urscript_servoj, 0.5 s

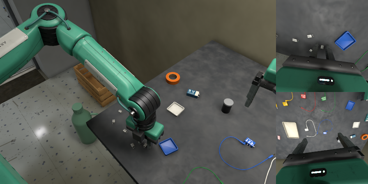R joints 123 54 -110 93 -71 97 -143, 591 -362 1073, 0 0 -100, 0 100 0, 110. L joints 97 6 -109 101 -87 71 98, 470 -77 812, 0 0 -100, 8 -100 0, 25. Torso joints 540. Camera 165 -330 1497, 51 45 -73, 62 -78 -5
servoj([2.1529, 0.9481, -1.9125, 1.6226, -1.2349, 1.6936, -2.5044]) # right
rq_move(0) # right
servoj([1.6906, 0.1104, -1.9007, 1.7699, -1.5160, 1.2370, 1.7125]) # left
rq_move(196) # left
set_torso([0.540])

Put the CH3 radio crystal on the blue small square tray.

servoj([1.6930, 0.1106, -1.8980, 1.7684, -1.5105, 1.2415, 1.7091]) # left
rq_move(237) # left
